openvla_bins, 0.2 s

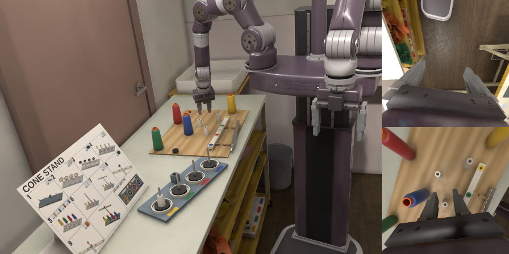R 65 -81 1769, 5 72 69, 97 -21 15, 36. L 373 13 925, 14 90 42, 84 12 -53, 94. Base. Camera 795, -13 -90 -42

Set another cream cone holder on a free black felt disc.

148 114 157 130 139 132 98 128 128 128 128 128 128 255 128 128 128
